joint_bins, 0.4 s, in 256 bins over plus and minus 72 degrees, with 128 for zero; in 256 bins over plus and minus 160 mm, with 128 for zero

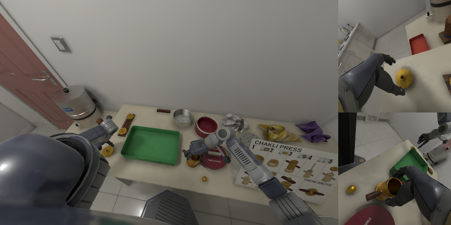R joints 34 41 -80 81 76 -81 -77, 382 -31 99, 0 -1 -100, -45 89 -1, 71, tips 15 4 125, 23 90 126, 6 89 125, -10 41 63, -22 40 57. L joints 99 63 -118 93 31 -92 135, 250 524 78, 0 0 -100, 53 -85 0, 88, tips 15 5 125, 24 -98 126, 6 -99 125, -10 -40 66, -21 -39 59. Torso joints 701. Base. Head 20 49. Camera 107 28 760, 62 23 -75, 35 -94 0

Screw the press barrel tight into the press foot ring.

94 148 127 99 143 101 67 188 128 128 128 128 128 128 128 128 128 128 128 130 127 128 129 128 128 128 128 128 128 128 236 128 128 128 128 128 128 128 128 128 128 128 128 128 128 128 129 128 128 128 128 128
